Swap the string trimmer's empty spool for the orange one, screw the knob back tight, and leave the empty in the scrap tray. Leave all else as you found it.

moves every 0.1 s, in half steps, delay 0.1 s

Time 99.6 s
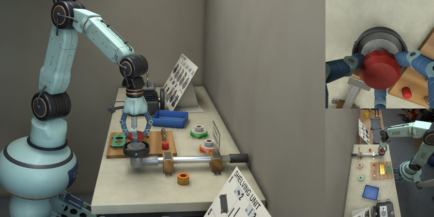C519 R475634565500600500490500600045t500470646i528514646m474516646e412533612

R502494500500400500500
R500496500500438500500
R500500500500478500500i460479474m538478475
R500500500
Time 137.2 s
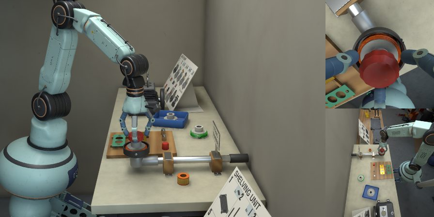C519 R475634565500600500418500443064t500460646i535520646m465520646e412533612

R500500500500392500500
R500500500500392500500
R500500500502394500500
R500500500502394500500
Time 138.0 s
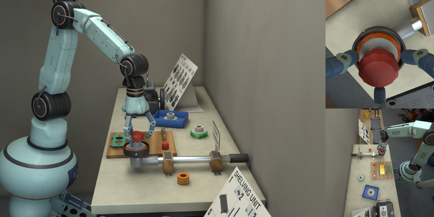C519 R475634565500600499554500416064t500460646i535520646m465520646e412533612

R500500500500392500500
R500500500500392500500
R500500500500392500500
R500500500500390500500
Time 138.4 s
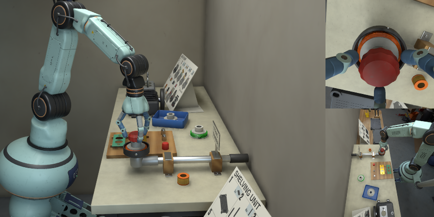C519 R475634565500600500598500482064t500460646i535520646m465520646e412533612

R500500500500392500500
R500500500500394500500
R500500500502392500500
R500500500502392500500
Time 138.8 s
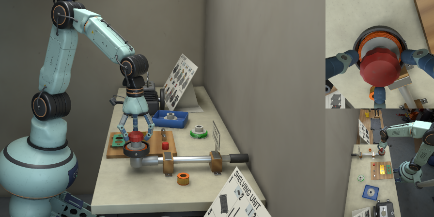C519 R475634565500600499574500568064t500460646i535520646m465520646e412533612

R500502500500394500500
R500500500500392500500
R500500500500394500500t500504500i496497500m504498500
R500500500500394498500
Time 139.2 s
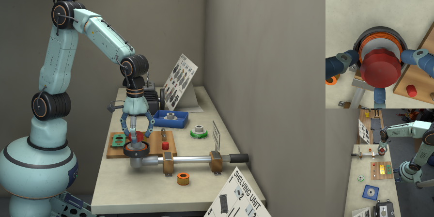C519 R475634565500600500510500599064t500460646i535520646m465520646e413533612

R500500500500400498500t500504500i496498500m504498500
R500500500500438500500t500504500i496498500m504498500
Rt500504500i496498500m504498500
Rt500504500i500499500m504498500
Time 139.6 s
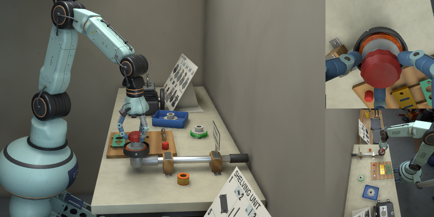C519 R475634565500600500437500578054t500465646i530518646m470518646e412533612

R500500500500500500500t500504500i501500500m499500500
Rt500504499i493495498m507496498
R500500500500508500500t500517494i476486490m523487490
R500500500500546500500t500528487i463479479m536479479
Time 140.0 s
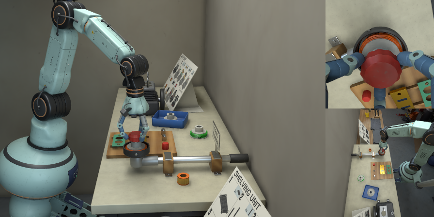C519 R475634565500600500437500578049t500469646i529517646m472516646e412533612

R500500500500588500500t500531484i460478474m539478474
R500500498500606500500
R500500500500610500500m537477475
R500498500498610500500
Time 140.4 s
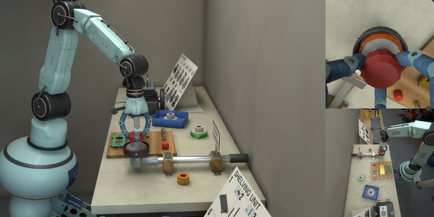C519 R475634565500600500497500600046t500471645i529515646m474517646e413533612

R500498500498608500500
R500498500500610500500
R502498500500612500500
R502498500500610500500
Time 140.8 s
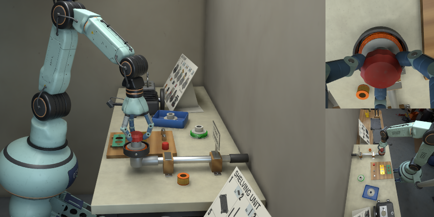C519 R475634565500600500572500570046t500470645i529515646m474516646e412533612

R502498500500610500500i459480474m536477475
R502498500500608500500
R504498500498610500500
R504498500498608500500
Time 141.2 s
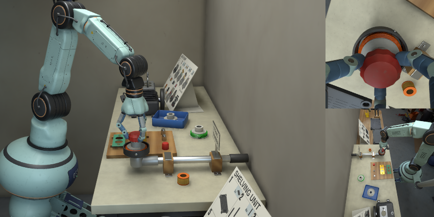C519 R474634565500600500600500503046t500470645i529515646m474516646e412533612

R504498500500608500500i459482475m536478476
R504498498500608500500
R502498498500608500500
R502498498500610500500
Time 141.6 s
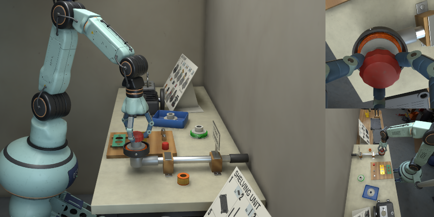C519 R475634565500600500563500422046t500469646i528515646m473515646e412533612

R502500498500612500500
R502500498500610500500
R502498498500610500500
R502498496500608500500
